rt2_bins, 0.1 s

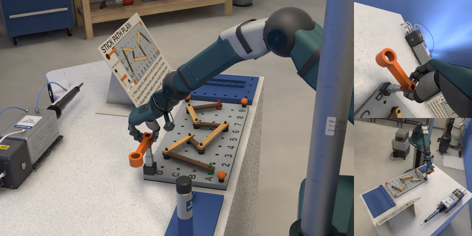R 364 634 1045, 34 -1 -94, 2 100 0, 22, tips 15 28 124, 24 65 125, 7 65 125. Base. Camera -763 225 1774, 84 24 -49, 25 -97 -4

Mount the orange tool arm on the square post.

0 128 128 127 128 128 128 235 128 128 128 128 128 128 128 128 128 128 128 128
